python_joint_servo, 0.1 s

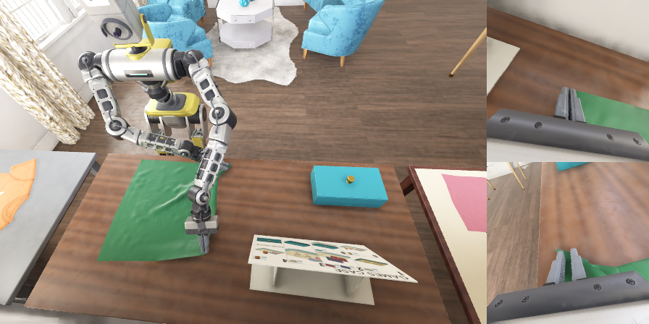R joints 58 -21 -109 60 63 -19 3, 301 332 798, 2 78 -62, 100 -3 0, 13. L joints 79 32 -107 51 64 -31 47, 701 312 855, 67 6 -74, 9 -100 0, 2. Torso joints 427. Base. Camera 879 511 1674, -57 -9 -82, -7 100 -6
right.servo_j([1.013, -0.362, -1.901, 1.042, 1.107, -0.333, 0.059])
right.gripper.move(0.013)
left.servo_j([1.371, 0.566, -1.860, 0.893, 1.124, -0.535, 0.814])
left.gripper.move(0.002)
torso.move(0.427)
base.move(0.000, 0.000, 0.000)

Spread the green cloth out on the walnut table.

right.servo_j([1.009, -0.371, -1.906, 1.028, 1.119, -0.334, 0.050])
left.servo_j([1.389, 0.579, -1.848, 0.888, 1.091, -0.533, 0.842])
left.gripper.move(0.000)
